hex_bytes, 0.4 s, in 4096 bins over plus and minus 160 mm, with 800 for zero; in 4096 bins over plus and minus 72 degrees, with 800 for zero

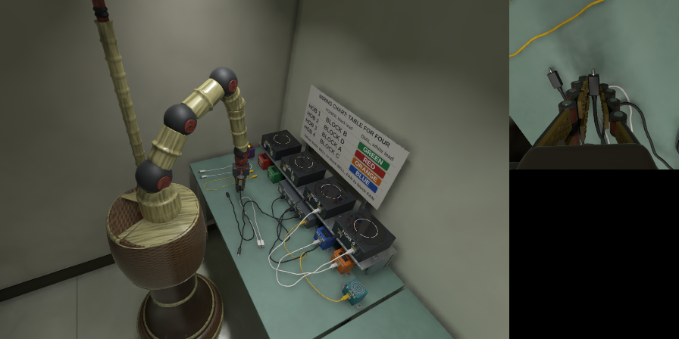R -11 1092 1097, 0 100 6, 100 0 8, 15. Base. Camera 1164, 4 65 76, 100 -7 0

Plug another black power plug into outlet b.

5FCB7B5FC7DB804A95FF9800800800
